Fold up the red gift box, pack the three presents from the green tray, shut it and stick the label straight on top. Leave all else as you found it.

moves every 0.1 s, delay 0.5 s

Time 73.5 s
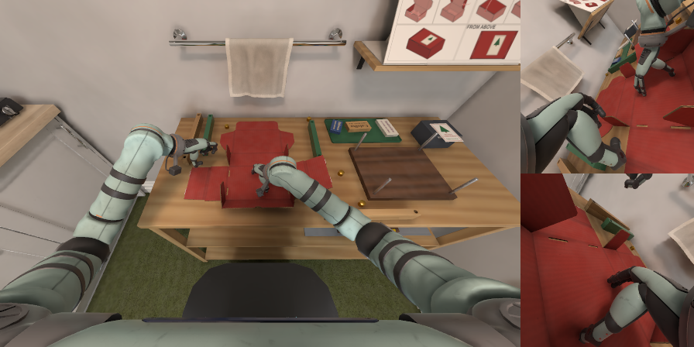C555 R499642342499600503447497585081t514493603i518589604m504589605e571611279 L455613346511599513433517428026t514488591i513434592m505463562e401605267 E500550

L500500502
Rm500505499
Rm500505499
hold
Rm500502500
hold
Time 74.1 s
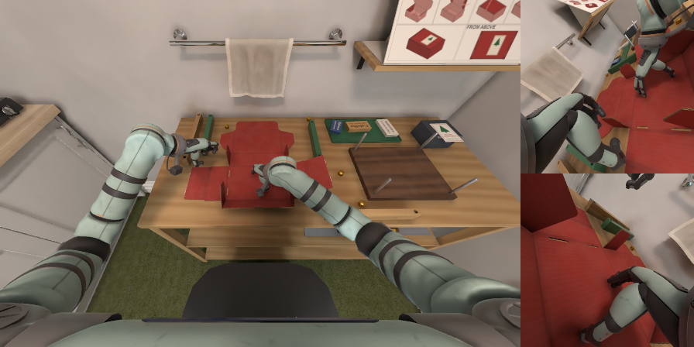C555 R499642342499600503446497584081t514493603i518589604m504590606e571611279 L455614346511599513433517428027t513488591i513434592m505463562e402605268 E500550

Rm500500501 L498500500
Rm500499501 L483501500499500500500
Rm500498501 L466504499e486497488
L462512498499500501500e488500484
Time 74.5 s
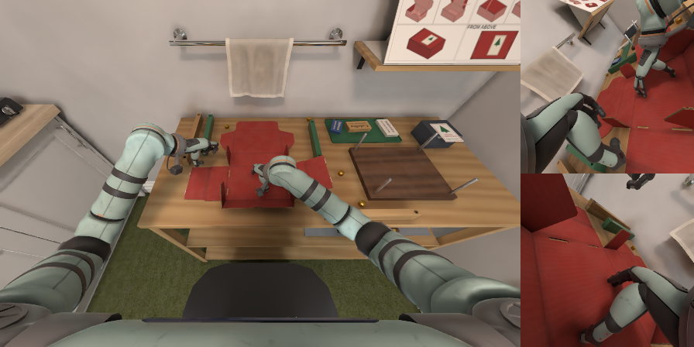C555 R499643342499600502446498584081t514492603i518589604m504593605e571610279 L455614346511599513433517428027t513488591i513434592m505463562e402605268 E500550

Rm500497501 L465521499499500501500e492502483
L472530499e497506483
Rm500496501 L477537499499500501500e502509484
L479540499e505510487
